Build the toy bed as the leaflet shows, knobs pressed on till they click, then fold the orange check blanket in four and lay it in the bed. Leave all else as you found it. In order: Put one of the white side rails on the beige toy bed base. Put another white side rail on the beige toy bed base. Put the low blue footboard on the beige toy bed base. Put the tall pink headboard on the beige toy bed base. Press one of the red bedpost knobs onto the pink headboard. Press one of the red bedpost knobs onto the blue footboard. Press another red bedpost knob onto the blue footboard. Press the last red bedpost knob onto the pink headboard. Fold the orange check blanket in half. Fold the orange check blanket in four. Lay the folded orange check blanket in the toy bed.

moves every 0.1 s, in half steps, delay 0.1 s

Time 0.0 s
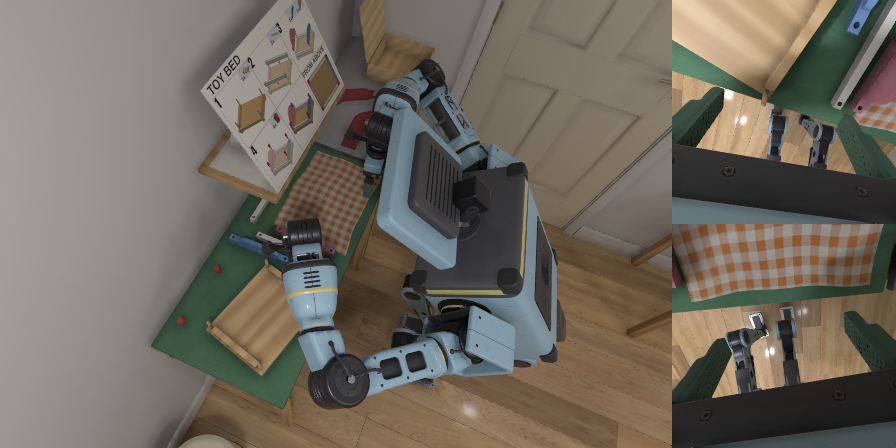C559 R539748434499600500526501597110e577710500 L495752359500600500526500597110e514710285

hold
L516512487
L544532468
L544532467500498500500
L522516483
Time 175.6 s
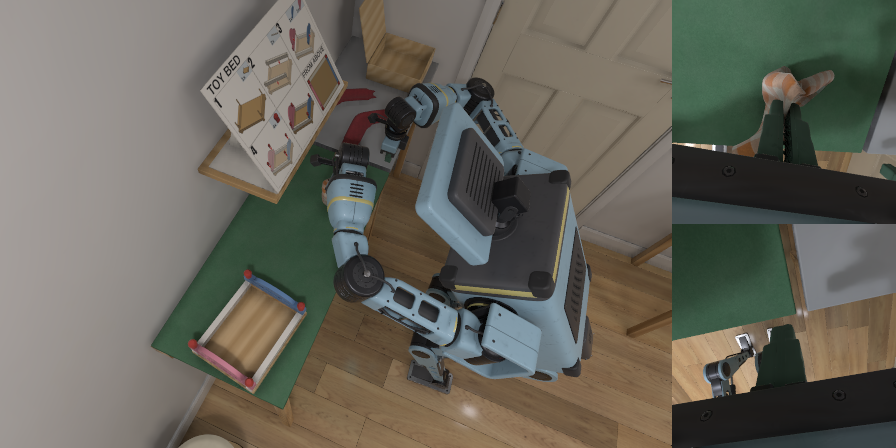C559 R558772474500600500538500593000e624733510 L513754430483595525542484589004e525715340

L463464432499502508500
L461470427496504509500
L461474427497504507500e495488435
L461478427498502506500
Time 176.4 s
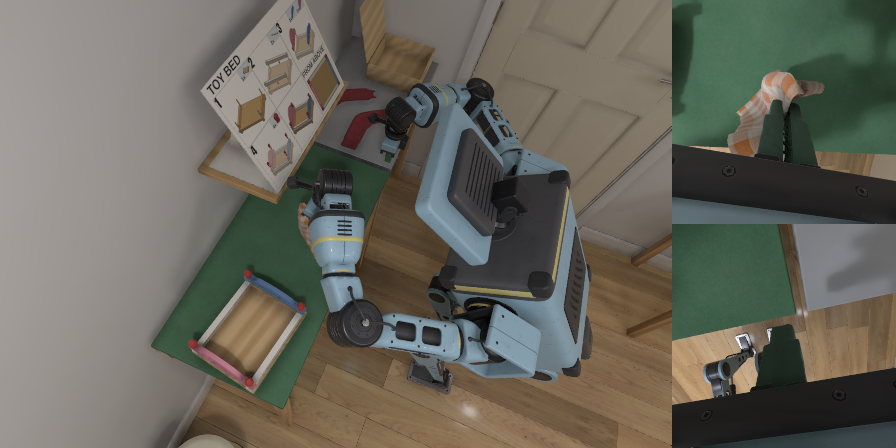C559 R558772474500600500538500593000e624733510 L496741399475594524547490588004e522711313

L461480427498502506500e509492443
L461480427498502506500
L460480425497502507500
L460480425497504507500
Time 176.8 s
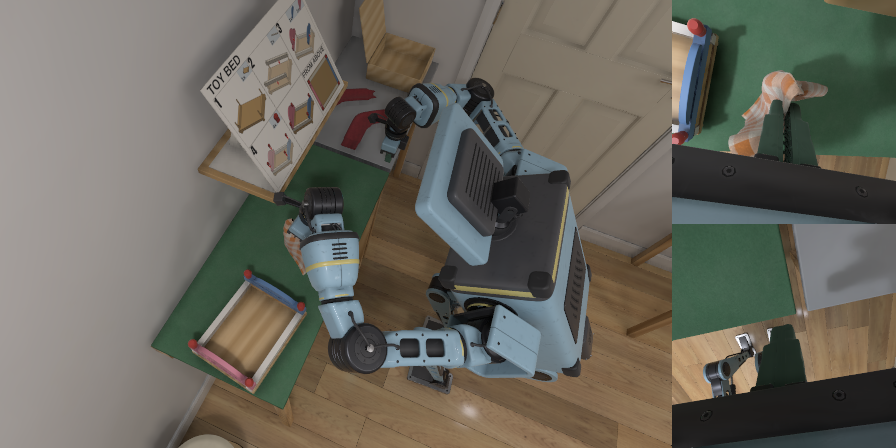C559 R558772474500600500538500593000e624733510 L487736381470593523549494587004e524711297

L462480425497504507500
L462480425497502507500
L464482431498502506500e513500460
L477488458
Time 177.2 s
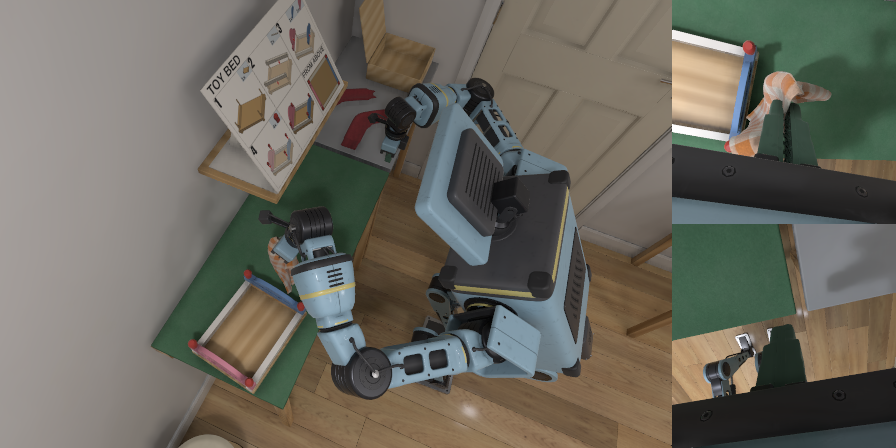C559 R558772474500600500538500593000e624733510 L478732365466591522551499586004e527713287

L493496486497500501500
hold
hold
L500500500
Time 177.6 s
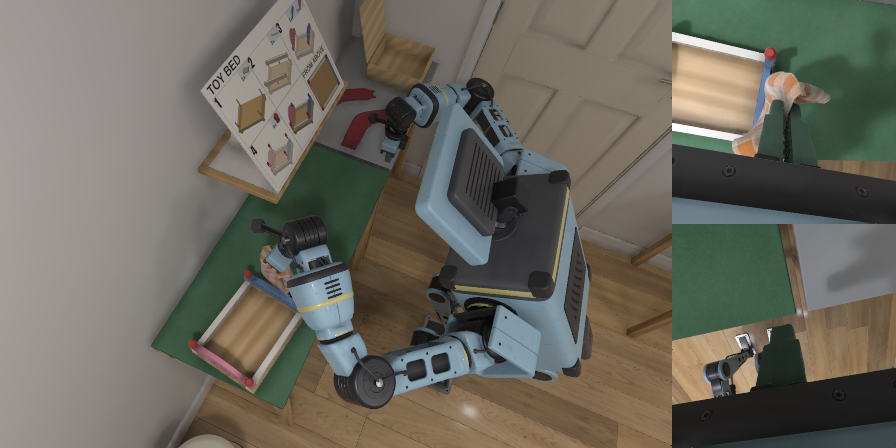C559 R558772474500600500538500593000e624733510 L476731362465592521551500586004e527712286

hold
hold
hold
hold
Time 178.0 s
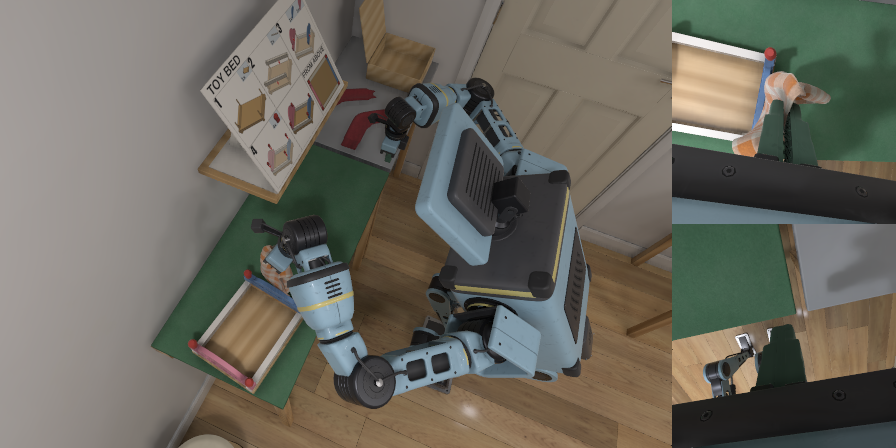C559 R558772474500600500538500593000e624733510 L476731362465591521551500586004e527712287

hold
hold
hold
hold
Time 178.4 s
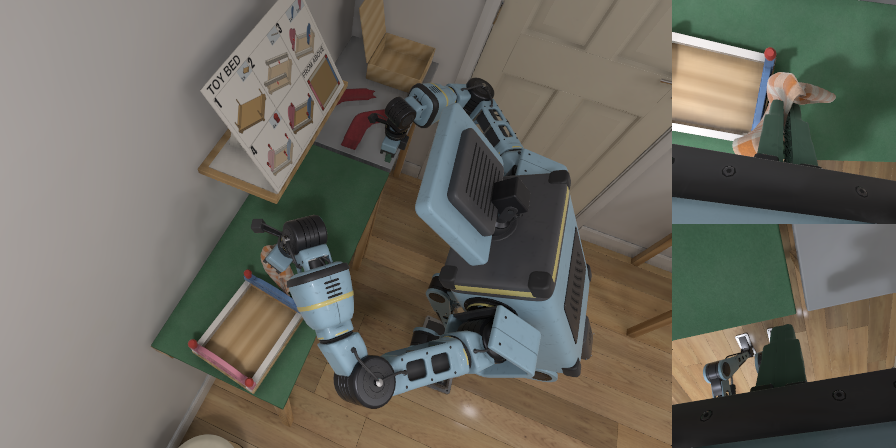C559 R558772474500600500538500593000e624733510 L476731362465591521551500586004e527712287

hold
hold
hold
hold
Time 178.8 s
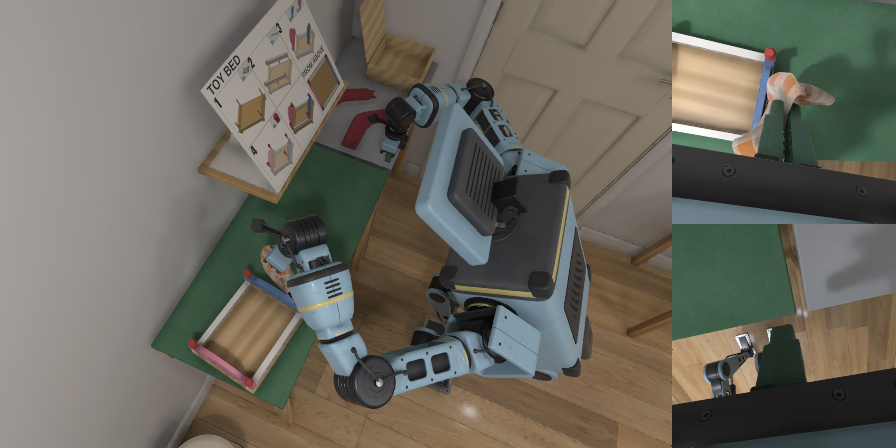C559 R558772474500600500538500593000e624733510 L476731362465591521551500586004e527712287

hold
hold
hold
hold
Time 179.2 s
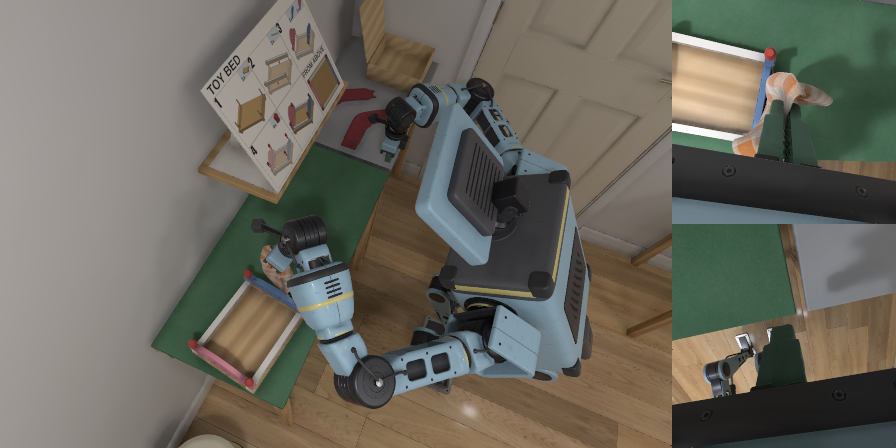C559 R558772474500600500538500593000e624733510 L476731362465591521551500586004e527712287

hold
hold
hold
hold
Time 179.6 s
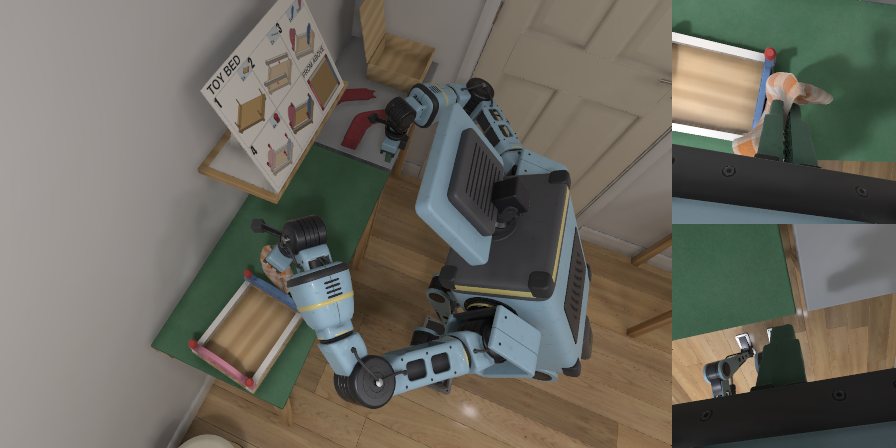C559 R558772474500600500538500593000e624733510 L476731362465591521551500586004e527712287

hold
hold
hold
hold
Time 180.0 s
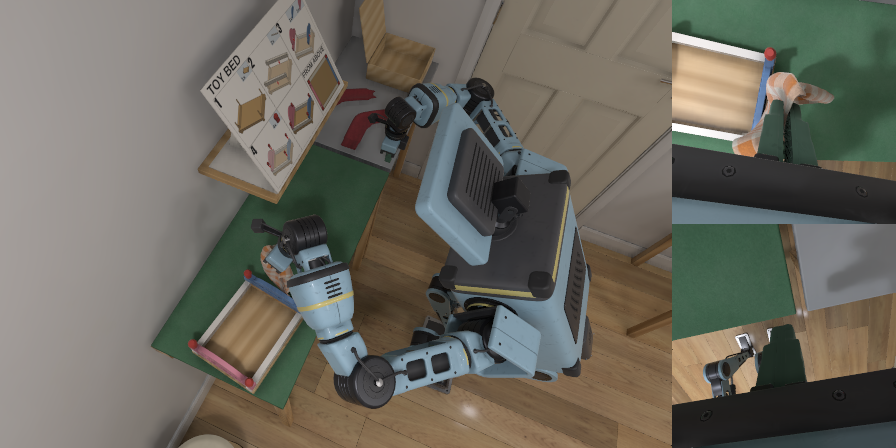C559 R558772474500600500538500593000e624733510 L476731362465591521551500586004e527712287

hold
hold
hold
hold
L491482479
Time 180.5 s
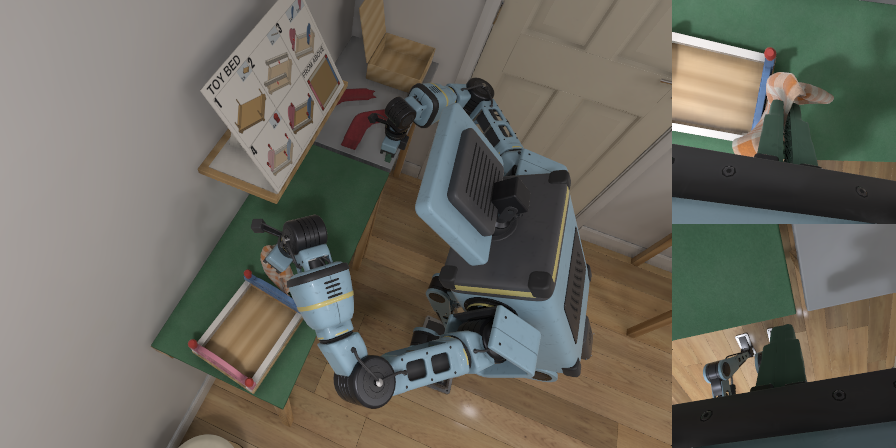C559 R558772474500600500538500593000e624733510 L476731362465591521551500586004e527712287

L480468459
L471482444
L469512444499500497500
L477544462501500492500
